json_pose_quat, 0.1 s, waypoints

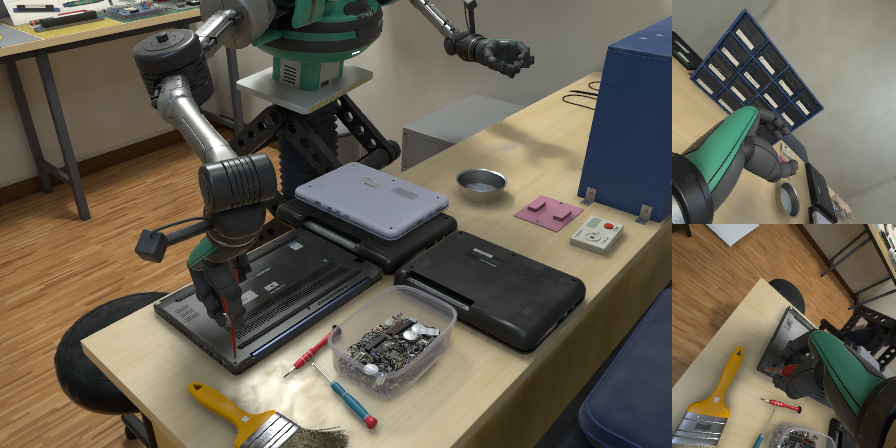R 323 -667 95, 23 4 -97, -94 27 -21, 10, tips 16 33 124, 24 59 125, 6 57 125, -10 44 56, -22 42 51. L 363 211 207, 37 -93 -2, -93 -36 -3, 42, tips 15 -18 124, 23 -75 126, 6 -75 125, -10 -40 66, -21 -39 60. Base. Camera 765 -1092 584, -47 72 -51, 84 54 -2
{"right": {"position": [0.323, -0.667, 0.095], "rotation": [0.103, -0.603, 0.789, -0.056], "gripper": 0.010, "thumb": [0.016, 0.033, 0.124], "index": [0.024, 0.059, 0.125], "middle": [0.006, 0.057, 0.125], "ring": [-0.010, 0.044, 0.056], "little": [-0.022, 0.042, 0.051]}, "left": {"position": [0.363, 0.211, 0.207], "rotation": [0.385, 0.584, -0.412, 0.584], "gripper": 0.042, "thumb": [0.015, -0.018, 0.124], "index": [0.023, -0.075, 0.126], "middle": [0.006, -0.075, 0.125], "ring": [-0.010, -0.040, 0.066], "little": [-0.021, -0.039, 0.060]}, "base": [0.000, 0.000, 0.000]}

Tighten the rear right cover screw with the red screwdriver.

{"right": {"position": [0.321, -0.667, 0.095], "rotation": [0.109, -0.703, 0.701, -0.042], "gripper": 0.001, "thumb": [0.017, 0.050, 0.118], "index": [0.022, 0.051, 0.122], "middle": [0.006, 0.051, 0.123], "little": [-0.021, 0.042, 0.050]}, "left": {"position": [0.363, 0.211, 0.206], "thumb": [0.015, -0.018, 0.125], "ring": [-0.010, -0.041, 0.066]}, "base": [0.000, 0.001, 0.000]}
